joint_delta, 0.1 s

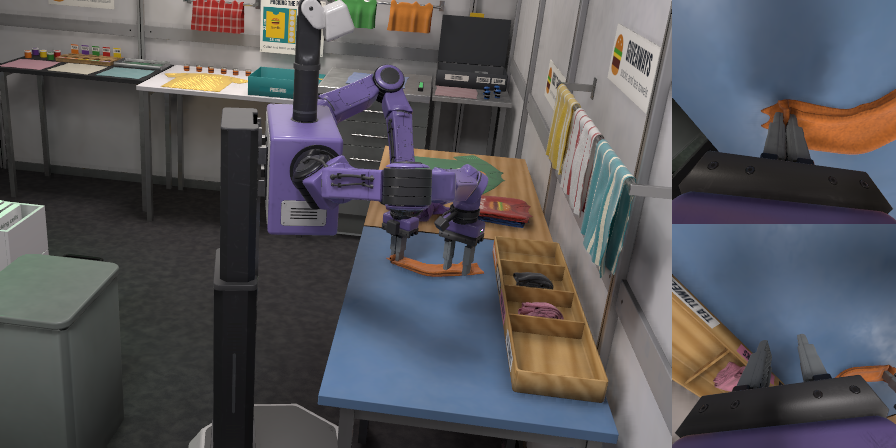R joints 125 61 52 124 -54 -90 33, 414 -233 948, 0 -1 -100, -77 64 0, 38. L joints 117 27 38 127 -78 -52 -32, 346 122 816, 0 0 -100, 69 -72 0, 6. Torso joints 744. Base. Camera -108 -1856 1709, 13 92 -37, 99 -11 6

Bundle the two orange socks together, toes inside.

R499499500498501500499500 L493491504487506500496497 B500500500
